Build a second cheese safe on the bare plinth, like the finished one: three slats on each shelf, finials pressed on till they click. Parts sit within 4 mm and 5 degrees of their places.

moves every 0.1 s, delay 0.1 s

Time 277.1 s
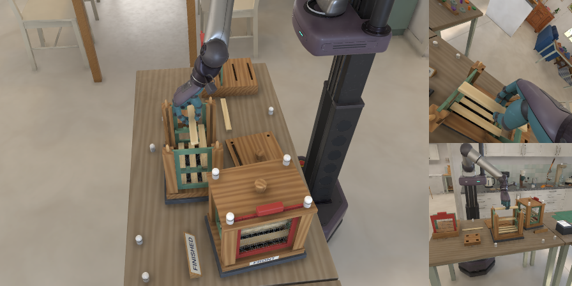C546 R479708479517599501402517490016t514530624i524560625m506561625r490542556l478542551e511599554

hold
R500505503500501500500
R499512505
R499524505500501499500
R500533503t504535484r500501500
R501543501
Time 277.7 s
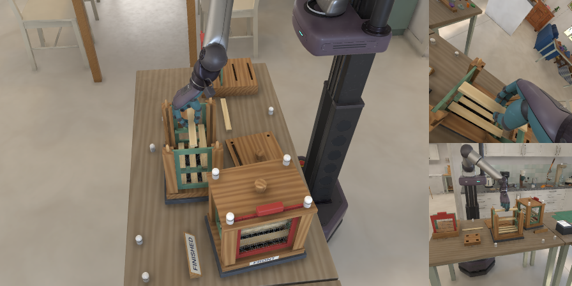C546 R478715480518598501402518491016t514530624i524560625m506561625r490543556l478542551e509603552

R501548501
R502544501
R501534501
R501522501
R501513501
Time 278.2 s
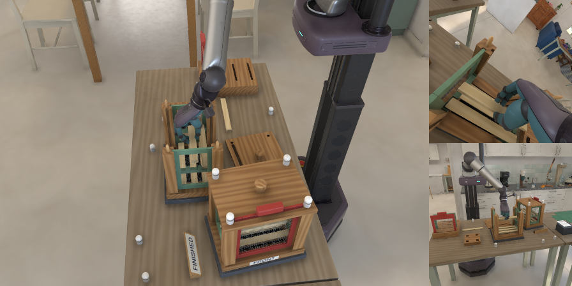C546 R478732480518598501402518491016t513530624i524560625m506561625r490543556l478542551e507615548

R501506502
R501503502
hold
hold
hold
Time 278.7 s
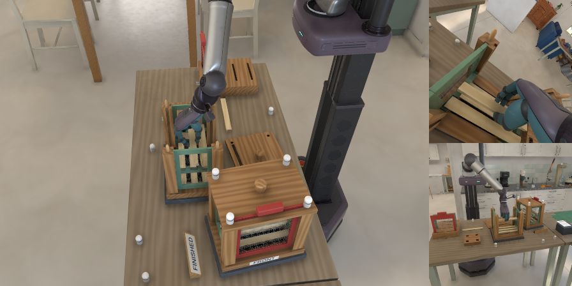C546 R478734480518598501402518491016t513530624i524560625m506561625r490543556l478542551e507616547

R501500500501501501500
R501501499501502501500
R501503499e499508499
R501503500e499507500
R501504502
R501504502
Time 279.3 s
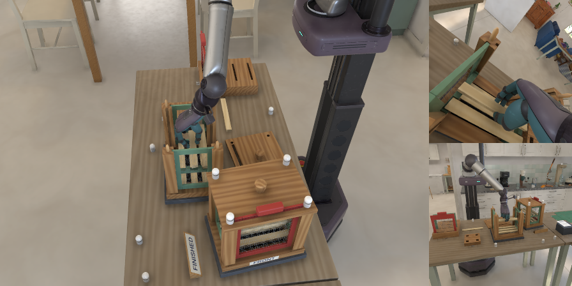C546 R478736479517599502402517493016t513530624i524560625m506561625r490543556l478542551e507618546

R500504501
R498503500
R496502500500500501500
R496501501500500503500
R499500501499500507500
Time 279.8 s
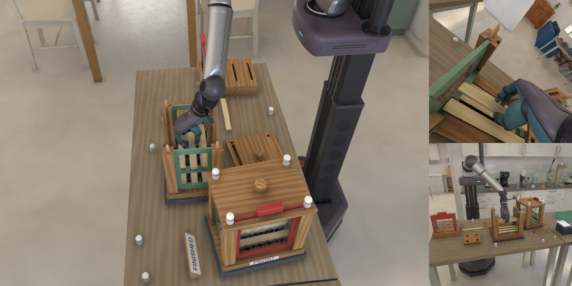C546 R477737479516599502402517493016t513530624i524560625m506561625r490543556l478542551e507620545

R502500502499500510500
R504500502499500512500
R505500502499500511500
R504500501499500508500
R504500501
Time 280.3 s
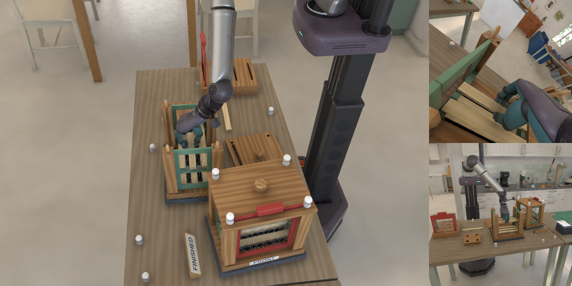C546 R477738479502600501400502493016t513530624i524560625m506561625r490543556l478542551e507619542

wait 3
R501499501
hold
Rt503519494i498490497m500491496
R502498501t500501500i500499500m500499500
Rt500498500i500502500m500502500
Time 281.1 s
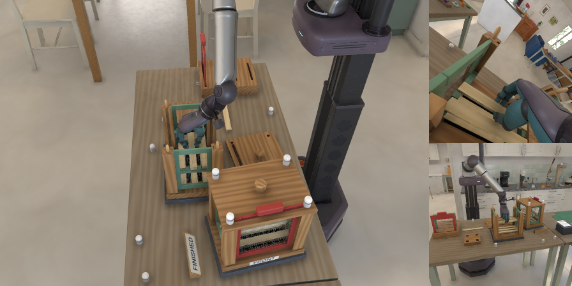C546 R477738479500600501400500493017t513529624i523561626m506561625r490543556l478542551e507619542

R503497501t500496500i500504500m500504500
R502493501t501496499i500506499m500506499r500499502l500499501
R502485501i500505500r500500504l500500503
R501472501t502497500i500503500m500502500r500499504l500499503
R499456501t501500500l501498506
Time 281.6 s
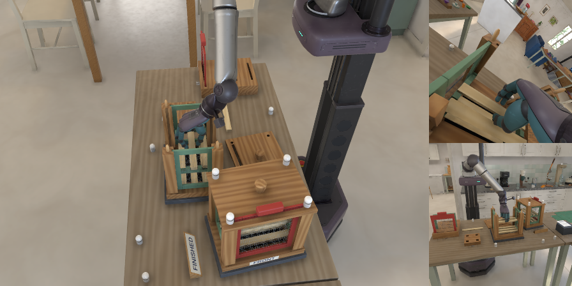C546 R478735479500600501400500493028t514525624i524567625m506568625r490543559l478541553e508616543

R499444501t501502501r500497504e507459514
R500436501r500498504l500500503e510455517
R501436502r500499505l500500502
R501439502r500500502
R501448501r500500502
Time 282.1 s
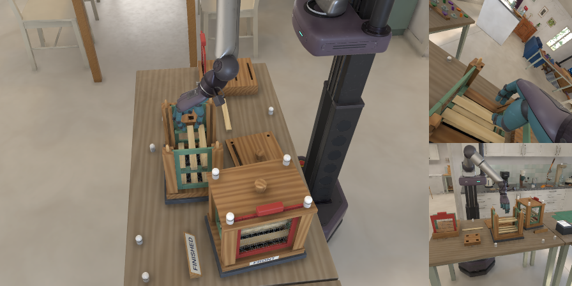C546 R478710479500600501400500493026t515526625i524568626m506567625r490540565l478540559e512596549

R501460501
R501475501
R501487501
hold
hold
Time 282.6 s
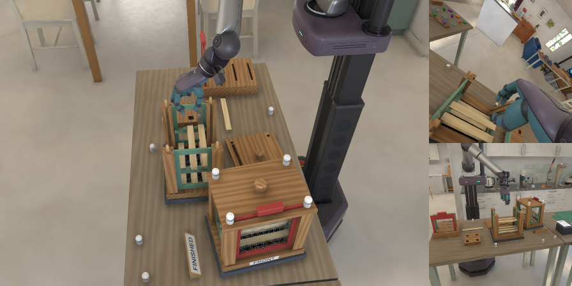C546 R478697479500600501400500493026t515526625i524568626m506567625r490540566l478539559e516589552

hold
B499501500
B495505500
R501499501 B487513500
B478523501
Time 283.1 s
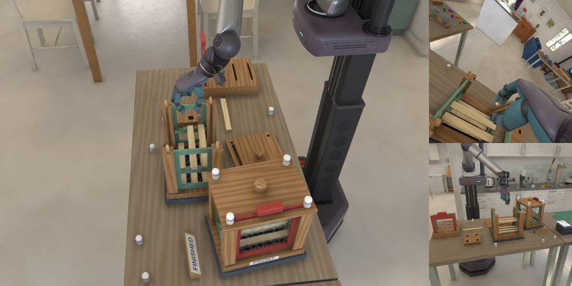C546 R479697478500600500400500493026t515526625i524568626m506567625r490540566l478539559e518589550

B470532502
B464539502
B459544502
B457546502
B457545502
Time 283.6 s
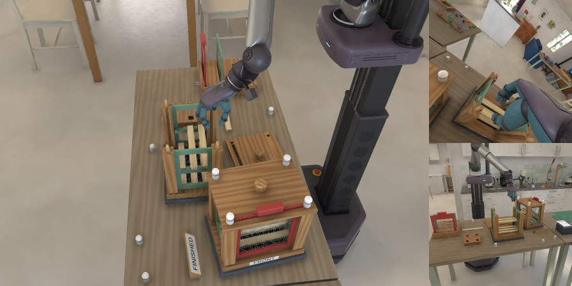C546 R503697457500600501400500492026t515526625i524568626m506567625r490540566l478539559e540589530

B460542502
B464538501
B469533501
B476525501
B485515501
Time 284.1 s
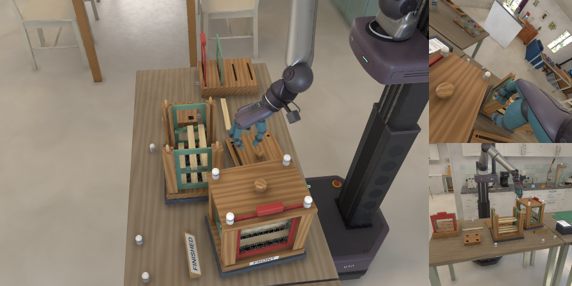C546 R523697439500600501400500492026t515526625i524568626m506567625r490540566l478539559e561589512

B495506501
hold
hold
hold
hold
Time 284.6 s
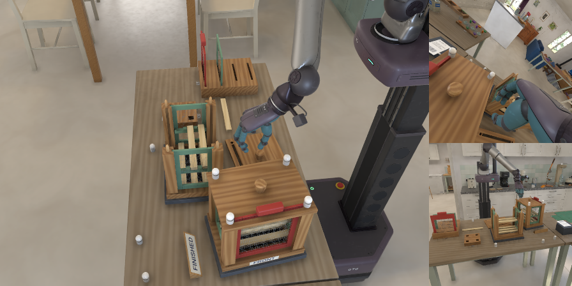C546 R524697438500600501400500492026t515526625i524568626m506567625r490540566l478539559e562589511

hold
hold
hold
hold
R501489502t500497500i500503500m500503500
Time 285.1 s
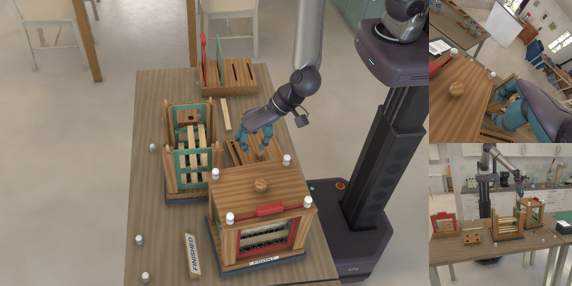C546 R525697437500600501400500492026t515526625i524568626m506567625r490540566l478539559e562589510

R501481506
R499479522
R497486540
R494498555
R492510562e504493541
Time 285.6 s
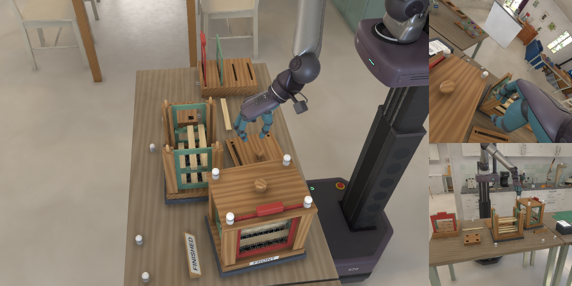C546 R523691448500600501400500492032t515523625i524571626m506570625r490540566l478539559e566582519

R492519564
R493523564
R494523564500499500500
R494523564e502508542
R493523564e502511544
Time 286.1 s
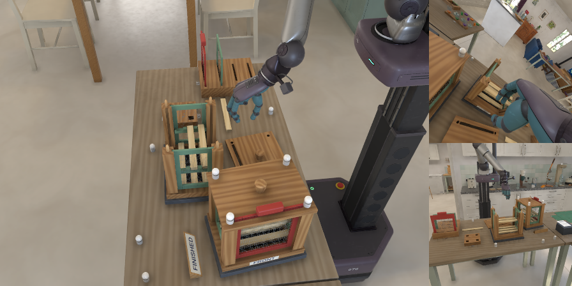C546 R520700476500600501400500491032t515523625i524571626m506570625r490540566l478539559e567582537

R492524564e503514545
R493524563e505515544
R493524563e507517544
R493525563
R493525563
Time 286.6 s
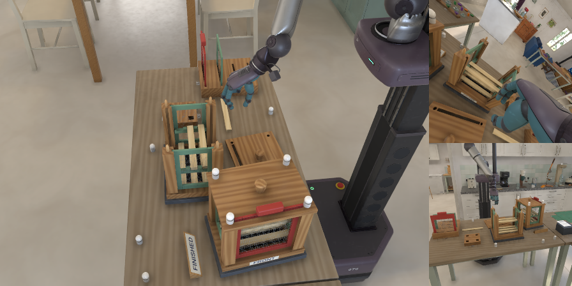C546 R517711504500600501400500491032t515523625i524571626m506570625r490540566l478539559e569589556

R493527562
R493528561e513527543
R493531560499500500500
R494533559
R494536557
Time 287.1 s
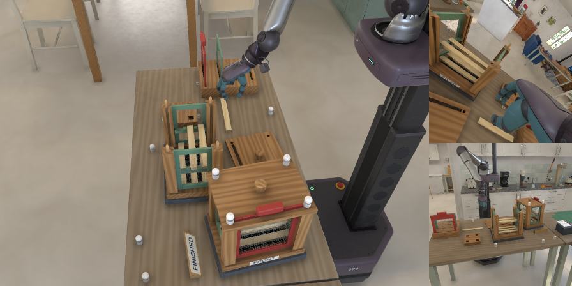C546 R513724530500600500400500491032t515523625i524571626m506570625r490540566l478539559e575601574

R494538554
R494542551
R495546546
R496550537500499501500
R498550528e510554517
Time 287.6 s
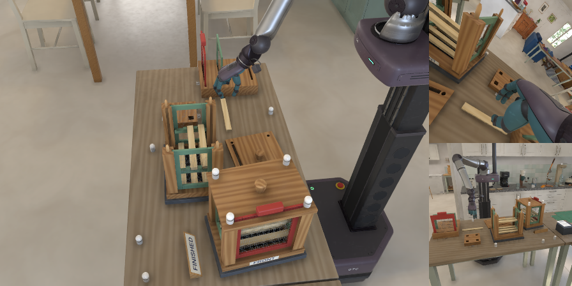C546 R511743552500600499400500490032t515523625i524571626m506570625r490540566l478539559e580619586

R500544517e507547511
R500534509
R500522502e501525501
R501513500e502515501
R501506499e502509501
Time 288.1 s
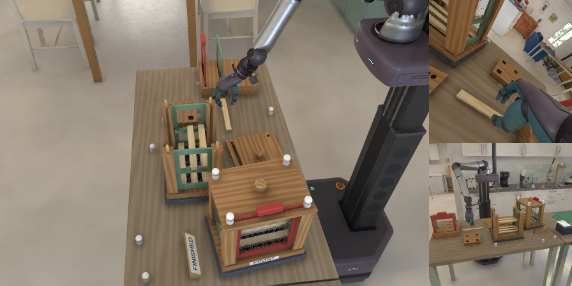C546 R510758557500600499401500489032t515523625i524571626m506570625r490540566l478539559e582635589

R501503500e499505499
Re499502499
Re500501500
hold
hold
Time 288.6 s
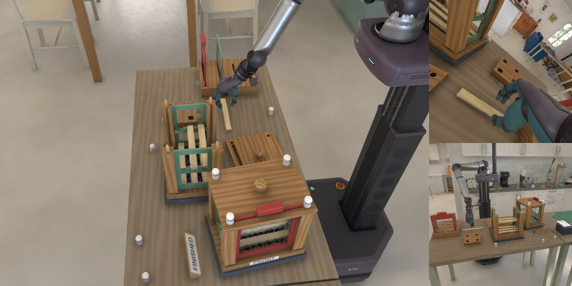C546 R510759557500600500401500489032t515523625i524571626m506570625r490540566l478539559e582636589

hold
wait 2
R501499498
hold
hold
R500500499
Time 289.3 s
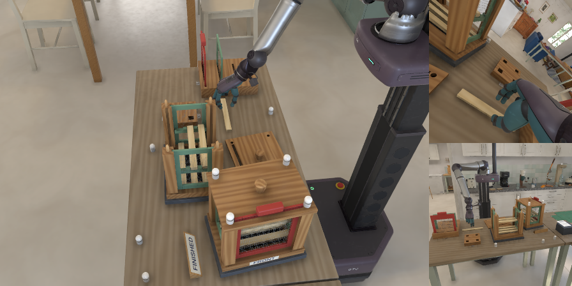C546 R510759557500600500401500490032t515523625i524571626m506570625r490540566l478539559e582636589

hold
hold
hold
R501508499
R501517499501501499500
R502524499
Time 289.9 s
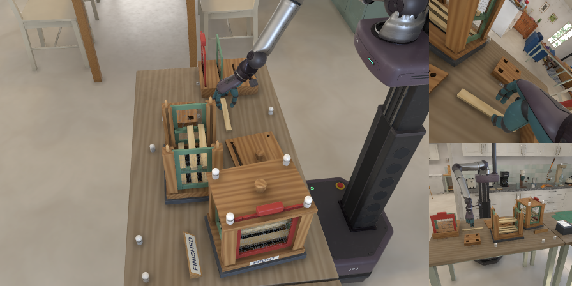C546 R510762556500600500401500490032t515523625i524571626m506570625r490540566l478539559e582638588

R501525499
R501519500
R501513500
R501506500
R501503500
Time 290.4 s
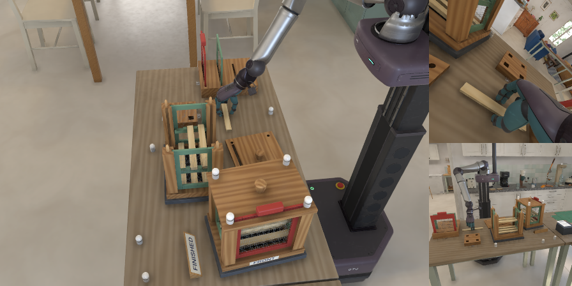C546 R510770556501600500400501490032t515523625i524571626m506570625r490540566l478539559e581646586

R501501500
hold
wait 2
Rt500507500i500494500m500495500
hold
Rt500506500i500494500m500495500
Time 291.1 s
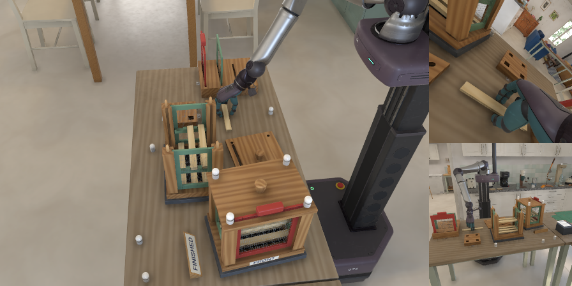C546 R510770557501600500400501490026t515526625i524568626m506568625r490540566l478539559e581646587

Rt500505500i500494500m500495500
Rt500502500i500494500m500495500
Rt500502499i500498499m500499499
Rt501516495i499493497m500494497r500501499l501500499
Rt503530488i498488495m500489494r500500497l501500497
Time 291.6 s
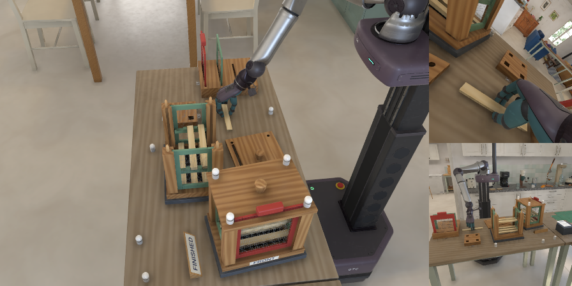C546 R510770557501600500400501490019t515529625i524563626m506564625r490540566l478539559e581646587

Rt505537483i497482493m499484492
Rr500500497
R501494499m499483492r500500497l501501498
R501484499t505534484l501501498e502488504
R501469499r500500497l500501498e502473506
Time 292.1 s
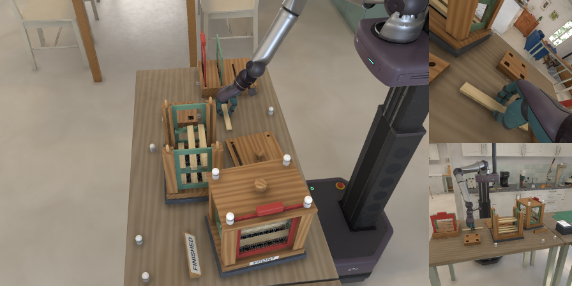C546 R510769556501600500400501490016t515532624i524563625m506563625r490540562l479540555e581645587

R500455499e499456504
R499444497r500501497l500500498
R498437494
R497433491r500501498l500501498
R496432489
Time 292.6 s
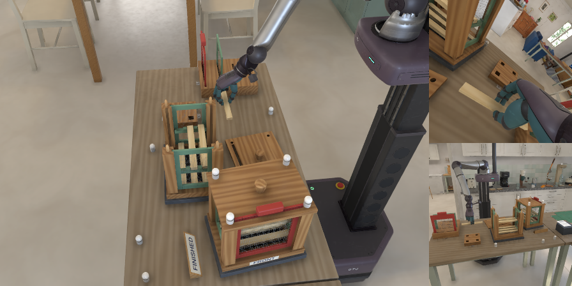C546 R509748555500600500400500490016t515532624i524563625m507563625r490541558l479540553e580621586

R495433486500500499500
R493435483r500501499l500501499
R490436478500500498500
R488438475
R485440470500500498500r499501499
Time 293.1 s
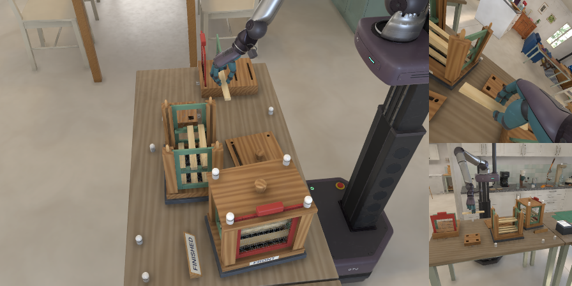C546 R506719549502600500400502490016t515532624i524563625m507563625r490542557l478542551e577591571

R484444466500500497500
R481448461
R478451456501500497500e496464403
R476456452501500497500e498476400
R474461448500500497500e500488402
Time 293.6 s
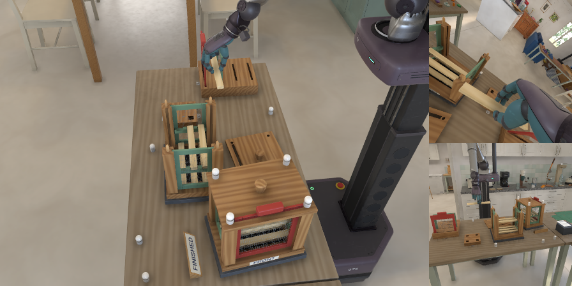C546 R498697533506600501401506491016t515532624i524563625m507563625r490542556l478542551e575572534

R473466445500500497500e500499412
R472473443501500497500
R471479442501500497500
R470484441501500497500
R470490441501500496500
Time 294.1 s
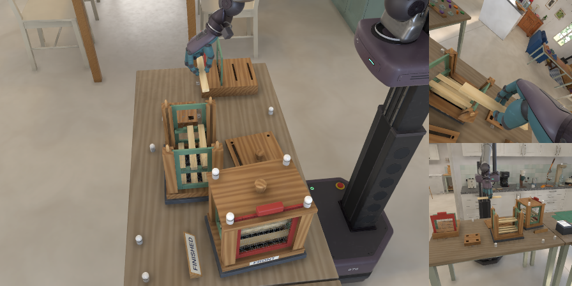C546 R485684508511599501401511491016t515532624i524563625m507563625r490542556l478542551e574575501

R470497441501500496500
R472509444500500497500
R475525450500500498500
R481539461500500498500
R487549474
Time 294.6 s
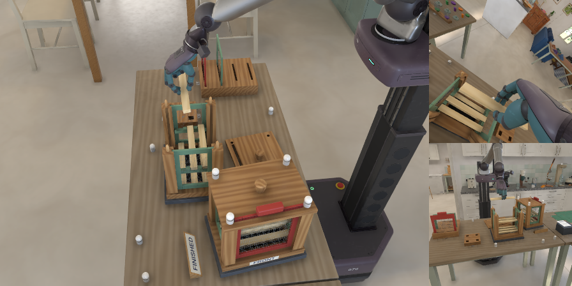C546 R472687483516599502402516491016t515532624i524563625m507563625r490542556l478542551e568592486

R493549486
R497541494
R500529499
R501517501
R501509501
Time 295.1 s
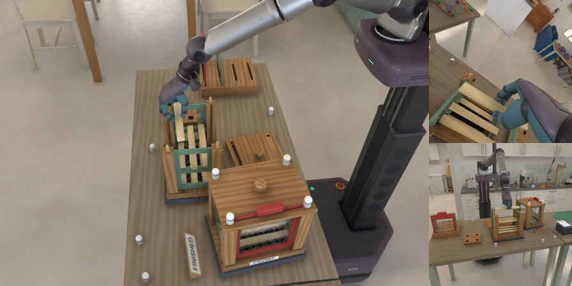C546 R469706478517599502402517491016t515532624i524563625m507563625r490542556l478542551e563605484

R501504501t506534484i497481493r500501500
hold
R501501502
hold
hold
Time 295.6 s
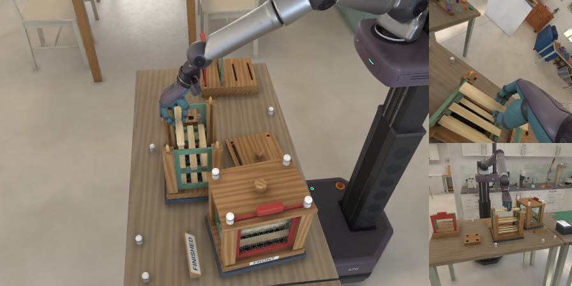C546 R469708478517599502402517491016t516532624i525563625m507563625r490543556l478542551e563606484

hold
hold
hold
R502498502
R502498503
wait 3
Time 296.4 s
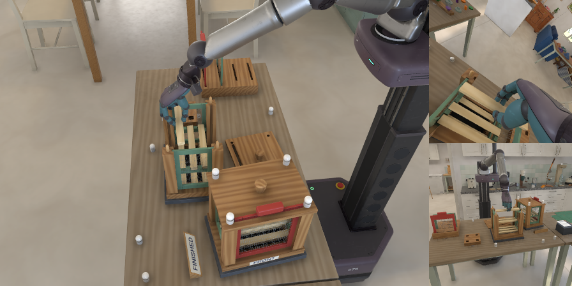C546 R469708478517599502402517491016t516532624i525563625m507563625r490543556l478542551e563605484

R502504502500501499500e499508497
R502510502499502499500e498512496
R502521502e497518497
R502530501e493523500
R502543502500501500500
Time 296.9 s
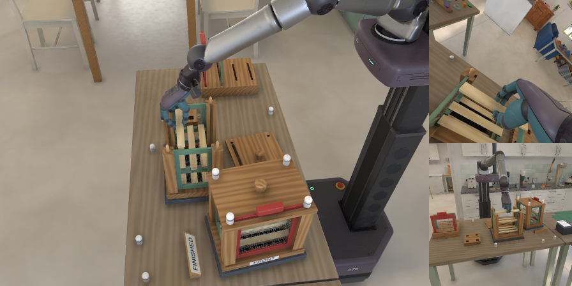C546 R469714478518598501402518492016t516532624i525563625m507563625r490543556l478542551e562610483

R501549502
R501546502
R501537501
R502523501
R502514501
